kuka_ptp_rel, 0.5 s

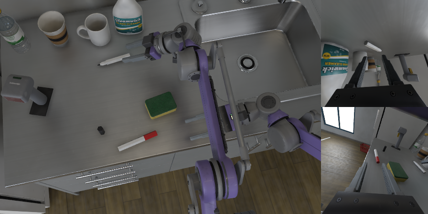R joints -12 20 126 74 77 73, 421 148 68, -1 96 -28, 98 7 20, 44. L joints -5 54 82 -55 71 87, 733 295 66, 30 75 -59, -93 37 0, 45. Torso joints 268. Camera 191 316 945, 34 -9 -93, -21 -98 2

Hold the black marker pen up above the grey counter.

R: PTP_REL {A1 0.06, A2 -0.05, A3 -0.01, A4 0.01, A5 0.06, A6 -0.03}
L: PTP_REL {A1 2.22, A2 3.78, A3 2.92, A4 0.45, A5 -1.81, A6 -1.35}
